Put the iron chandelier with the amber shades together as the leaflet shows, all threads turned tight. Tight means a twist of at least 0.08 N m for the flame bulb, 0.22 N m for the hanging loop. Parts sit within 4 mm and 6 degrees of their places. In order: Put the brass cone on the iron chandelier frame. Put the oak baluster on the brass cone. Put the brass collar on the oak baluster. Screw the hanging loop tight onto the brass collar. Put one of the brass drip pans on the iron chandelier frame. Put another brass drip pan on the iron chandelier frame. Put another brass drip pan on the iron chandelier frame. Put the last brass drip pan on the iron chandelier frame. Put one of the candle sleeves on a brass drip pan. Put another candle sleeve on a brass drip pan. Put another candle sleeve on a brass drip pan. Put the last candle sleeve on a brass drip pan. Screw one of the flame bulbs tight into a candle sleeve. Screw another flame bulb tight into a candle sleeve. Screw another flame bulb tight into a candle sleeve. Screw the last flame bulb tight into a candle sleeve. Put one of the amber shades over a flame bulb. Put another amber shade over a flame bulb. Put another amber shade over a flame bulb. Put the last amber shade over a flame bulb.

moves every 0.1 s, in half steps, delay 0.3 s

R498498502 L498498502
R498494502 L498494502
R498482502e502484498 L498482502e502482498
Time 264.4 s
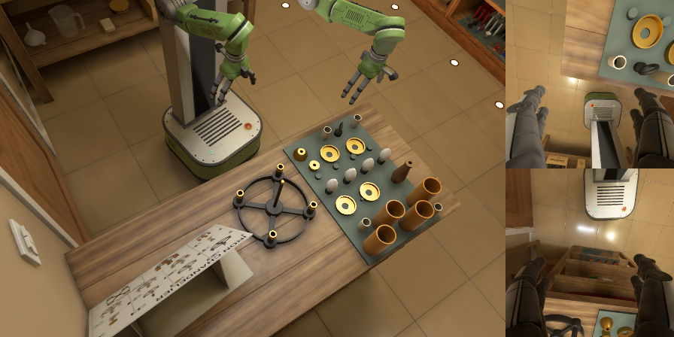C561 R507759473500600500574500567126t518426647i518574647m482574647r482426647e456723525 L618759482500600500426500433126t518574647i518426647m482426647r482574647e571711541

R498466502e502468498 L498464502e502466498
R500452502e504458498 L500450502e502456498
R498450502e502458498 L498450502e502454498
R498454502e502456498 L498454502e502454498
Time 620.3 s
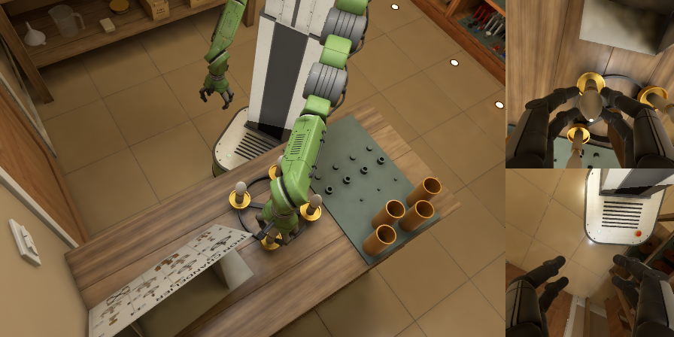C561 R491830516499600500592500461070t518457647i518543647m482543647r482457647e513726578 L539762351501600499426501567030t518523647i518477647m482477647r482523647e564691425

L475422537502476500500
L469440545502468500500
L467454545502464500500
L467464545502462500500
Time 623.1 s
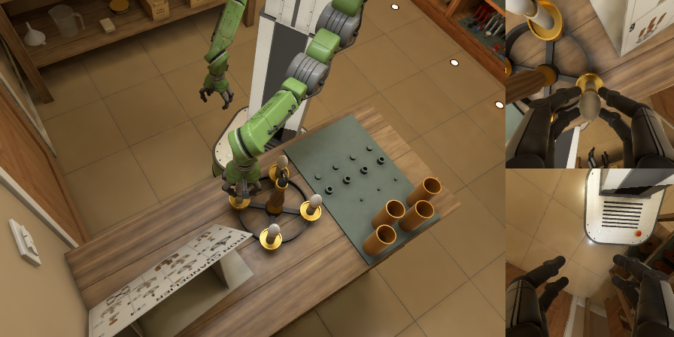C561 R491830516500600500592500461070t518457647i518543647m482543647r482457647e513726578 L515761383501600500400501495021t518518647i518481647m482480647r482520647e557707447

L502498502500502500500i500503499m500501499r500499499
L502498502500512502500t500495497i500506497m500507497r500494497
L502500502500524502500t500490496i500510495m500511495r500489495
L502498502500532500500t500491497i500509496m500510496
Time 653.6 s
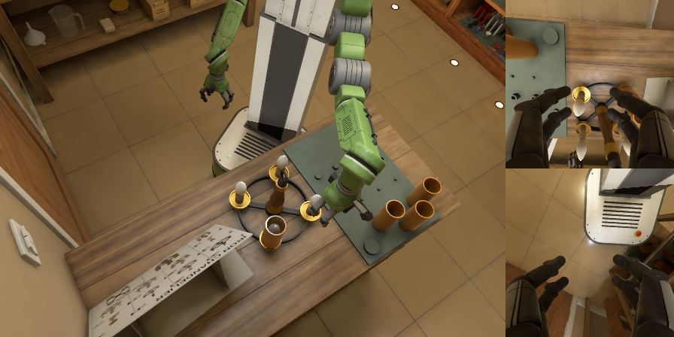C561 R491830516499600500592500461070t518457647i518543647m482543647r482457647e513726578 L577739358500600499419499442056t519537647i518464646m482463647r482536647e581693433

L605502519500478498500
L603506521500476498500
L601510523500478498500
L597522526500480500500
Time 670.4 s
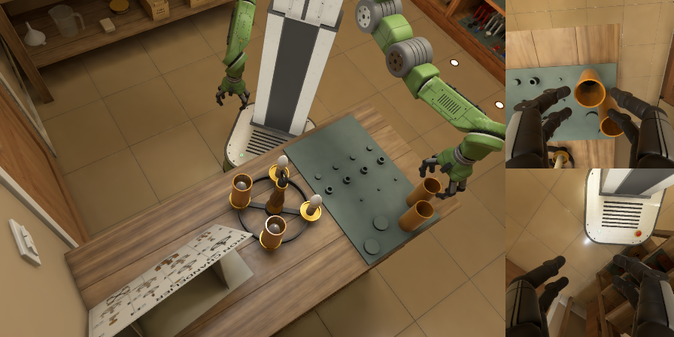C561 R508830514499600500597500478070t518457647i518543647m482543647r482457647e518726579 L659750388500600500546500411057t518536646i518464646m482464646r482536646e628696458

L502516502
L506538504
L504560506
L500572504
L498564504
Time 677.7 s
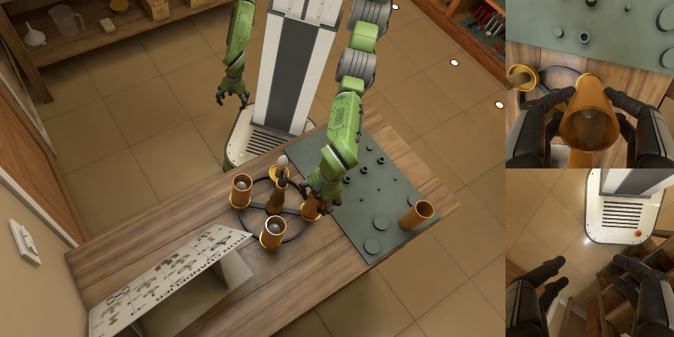C561 R508830515500600500597500478070t518457647i518543647m482543647r482457647e518726579 L570759375501600500567499426040t519528646i518472646m482472646r482527646e590701449

L500506502500500502500
L500508502
L500506502
L500506502
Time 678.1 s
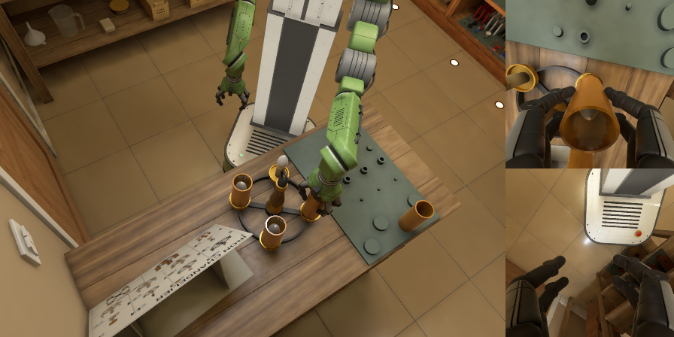C561 R508830514500600500597500478070t518457647i518543647m482543647r482457647e518726579 L570760375501600500567499426040t519528646i518472646m482472646r482528646e590701449

L500506502
hold
hold
L502498502
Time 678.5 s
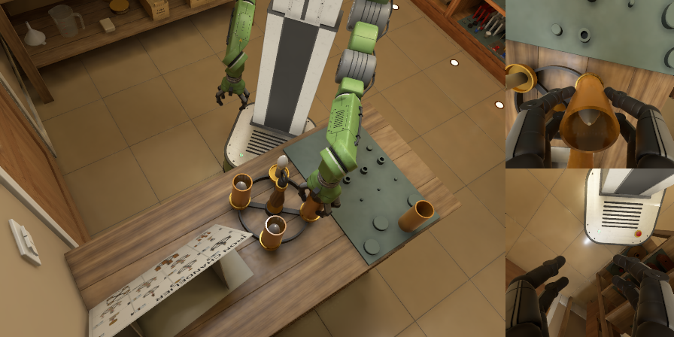C561 R508830515500600500597500478070t518457647i518543647m482543647r482457647e518726579 L570763375500600500567500426040t519528646i518472646m482472646r482528646e590702449

hold
hold
hold
Lt500494498i500508498m500508498r500492498
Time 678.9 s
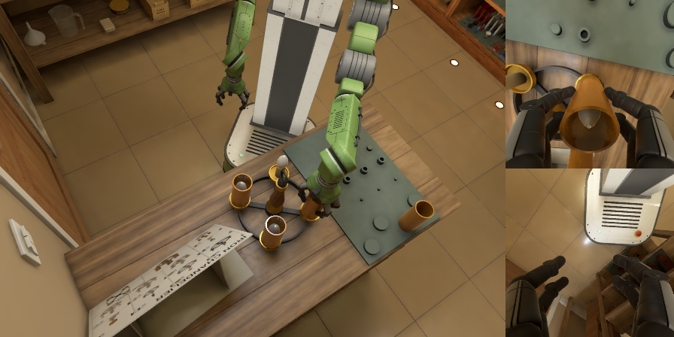C561 R508830515500600500597500478070t518457647i518543647m482543647r482457647e518726579 L570763375500600500567500426040t519528646i518472646m482472646r482528646e590702449

Lt500501500i500501500m500501500r500499500
Li500499500m500499500r500501500
Lt500501500i500498500m500499500r500501500
Lt500502500i500498500m500498500r500502500
Lt500503500i500498500m500498500r500502500
Lt500504500i500496500m500496500r500504500
Li500497500r500503500
Lr500503500
Li500499500r500502500
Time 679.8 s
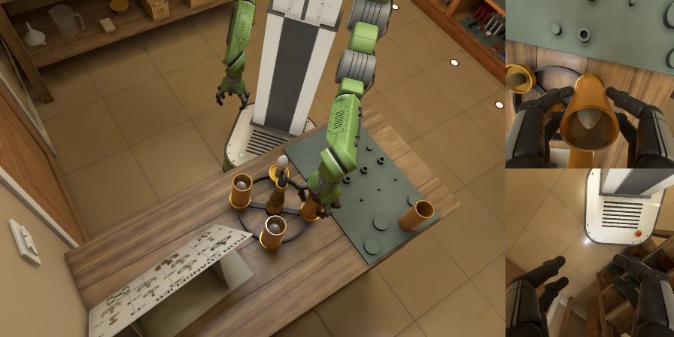C561 R508830515500600500597500478070t518457647i518543647m482543647r482457647e518726579 L570763375500600500567500426046t519531646i518469646m482469646r482531646e590702449

Lt500501500
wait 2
L500476502
L500450502
L506424502
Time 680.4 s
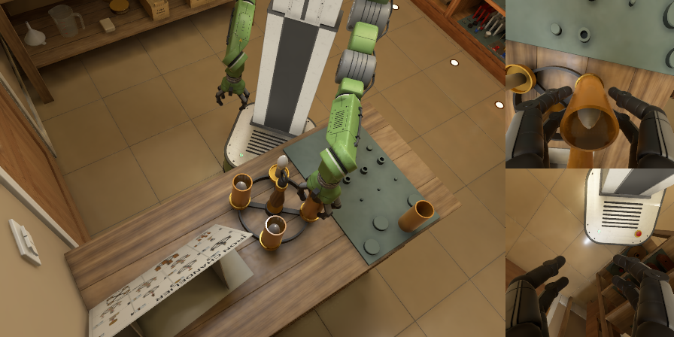C561 R508830515500600500597500478070t518457647i518543647m482543647r482457647e518726579 L570763375500600500567500426053t519535646i518466646m482466646r482534646e590702449

L516410504t500502500i500498500m500498500r500502500
L542412499502502500500
L570428496502504500500
L592450496
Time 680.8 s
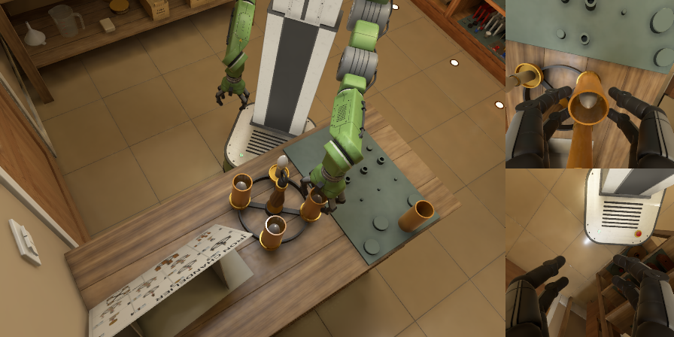C561 R508830514500600500597500478070t518457647i518543647m482543647r482457647e518726579 L571751374500600500567500426053t519535646i518466646m482466646r482534646e590699449

Re500498500 L604468493502504498500e544472497
L608480493502506498500e546478493
L606486493500506500500e546484493
Re500498496 L606492493500506500500e548486495
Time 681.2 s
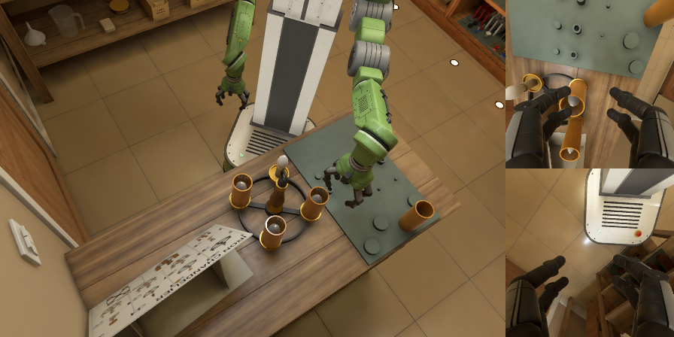C561 R508830515500600500597500478070t518457647i518543647m482543647r482457647e518726579 L587738374500600500566500425056t519536646i518464646m482464646r482536646e596692448

L606496495
L606502495500504498500
L606506493500506498500
L604514493498506500500
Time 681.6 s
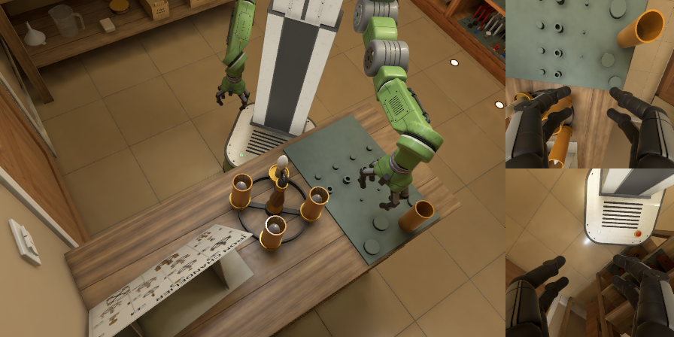C561 R508830515500600500597500478070t518457647i518543647m482543647r482457647e518725579 L610736372500600501562500422056t519536646i518464646m482464646r482536646e606688447

L602520495498504500500
L598532495498504498500
L586542496498504498500
L558546499
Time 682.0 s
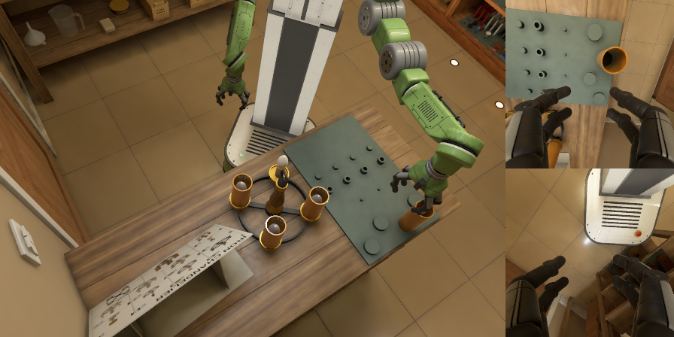C561 R508830515500600500597500478070t518457647i518543647m482543647r482457647e518725579 L633738370500600501559501419056t519536646i518464646m482464646r482536646e617687445

L530542499
L510526502
L500506502
hold
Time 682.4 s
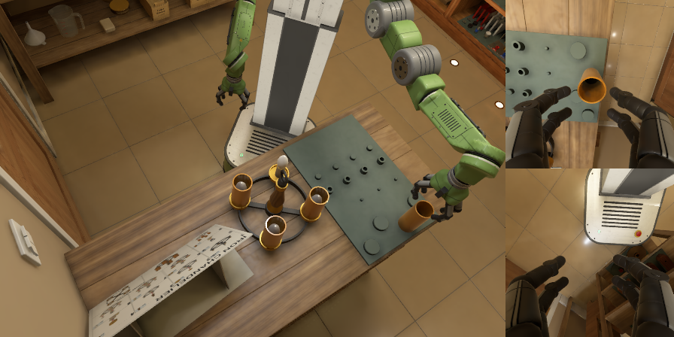C561 R508830514499600500597501478070t518457647i518543647m482543647r482457647e518725579 L649747369500600501557501418056t519536646i518464646m482464646r482536646e626687443

hold
L498498502500502500500
L500500502500504500500
L500512502500514500500
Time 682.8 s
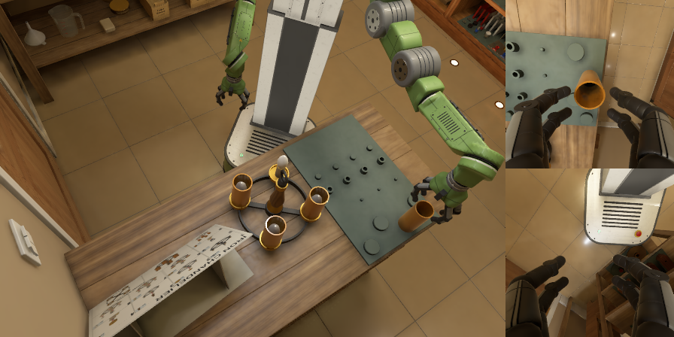C561 R508830514499600500597500478070t518457647i518543647m482543647r482457647e518725579 L650750369500600500557500418056t519536646i518464646m482464646r482536646e626689443

L498528502500522500500
L498554502500518500500
L498572504500508500500
L498570504
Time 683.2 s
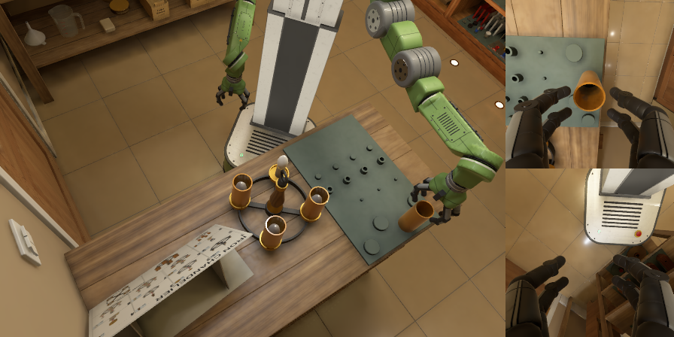C561 R508830514499600500597501478070t518457647i518543647m482543647r482457647e518725579 L650752369500600500551500414056t519536646i518464646m482464646r482536646e626689443

L498552502498500500500t500498500i500503500m500502500r500497500
L498530504t500496500i500505500m500505500r500495500
L500510504t500496500
Lt500496500i500505500m500504500r500495500
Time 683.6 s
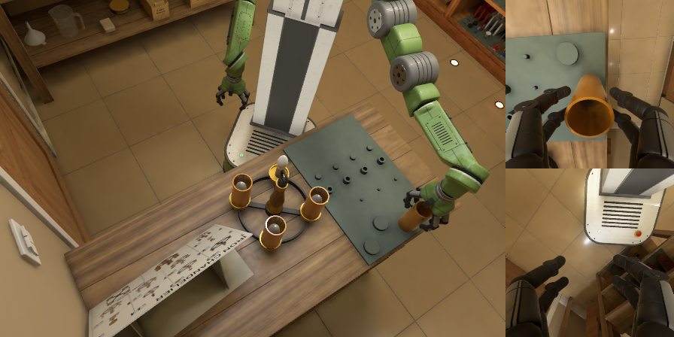C561 R508830514499600500597501478070t518457647i518543647m482543647r482457647e518725579 L650766369500600501546501411056t519536646i518464646m482464646r482536646e627693442

L498498502t500496500i500505500m500504500r500495500
Lt500496500m500504500
Lt500496500i500504500m500504500r500501500
Lt500501500i500501500m500500501r500499500
